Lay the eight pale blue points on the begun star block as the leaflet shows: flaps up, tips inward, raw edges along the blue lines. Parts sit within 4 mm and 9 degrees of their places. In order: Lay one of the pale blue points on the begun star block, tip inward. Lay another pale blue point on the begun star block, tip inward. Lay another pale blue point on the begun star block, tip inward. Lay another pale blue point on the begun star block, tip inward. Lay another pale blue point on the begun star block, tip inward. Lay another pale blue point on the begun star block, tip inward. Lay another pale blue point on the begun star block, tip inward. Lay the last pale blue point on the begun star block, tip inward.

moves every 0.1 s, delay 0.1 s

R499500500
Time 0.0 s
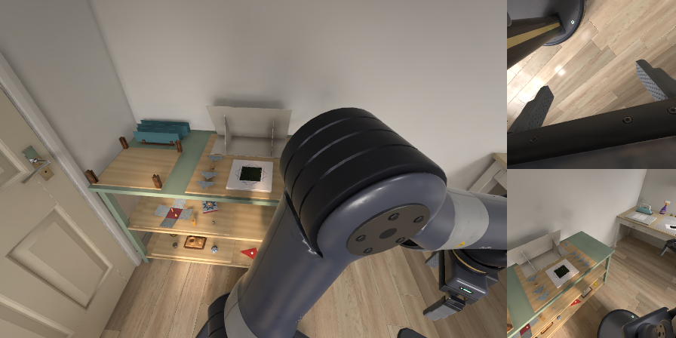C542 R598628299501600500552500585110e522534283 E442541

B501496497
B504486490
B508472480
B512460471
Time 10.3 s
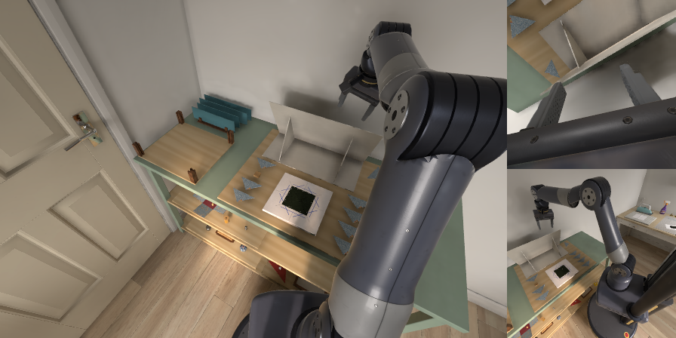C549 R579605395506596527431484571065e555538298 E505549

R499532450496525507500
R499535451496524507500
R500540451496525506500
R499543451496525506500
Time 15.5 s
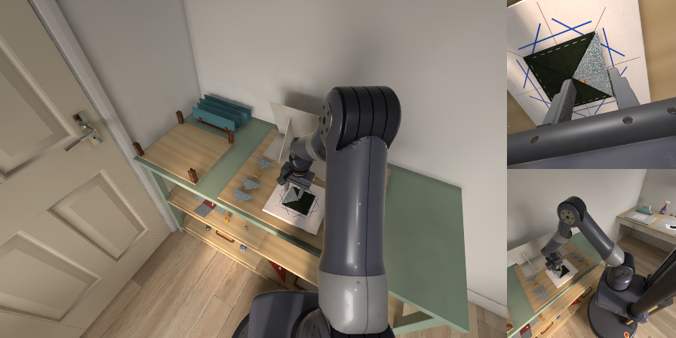C549 R539678376500600500413500549046e542555322 E505549

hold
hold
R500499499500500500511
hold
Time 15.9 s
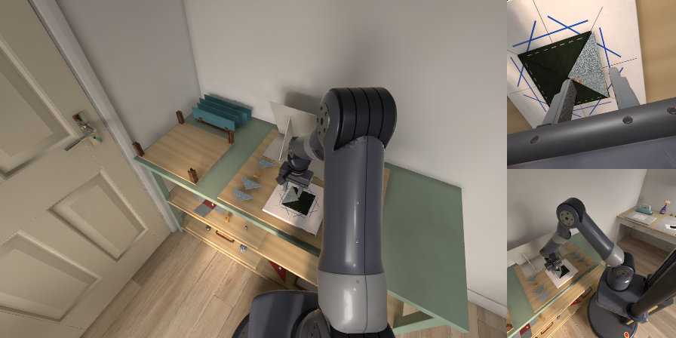C549 R539678376500600500413500549046e542555322 E505549

hold
hold
R501500499
R503503496500502500500
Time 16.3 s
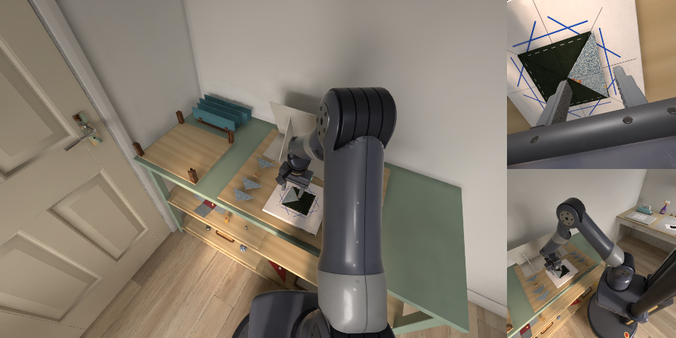C549 R539679376500600500413500549057e542555322 E505549

R505506493500504500500
R504508494500504500500
R502509497
R500508498
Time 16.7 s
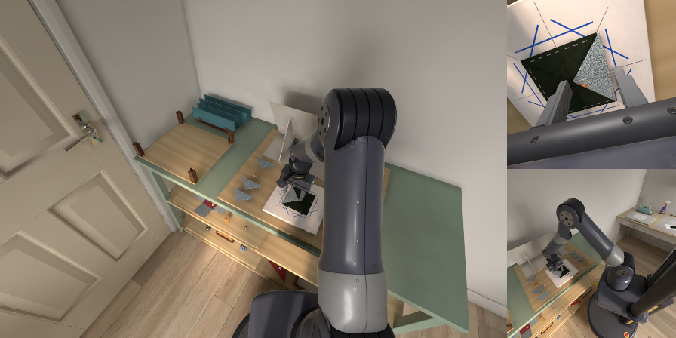C549 R541682374500600500415500553057e543556323 E505549

R500505499
R500502499
hold
hold
R501500499500500500490
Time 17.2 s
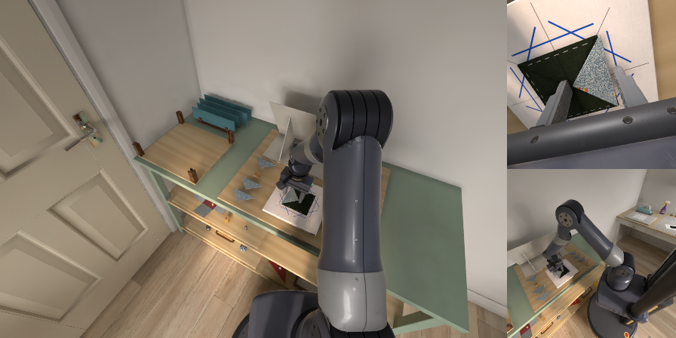C549 R541683374500600500415500553057e542557324 E505549

hold
hold
R500500500
hold
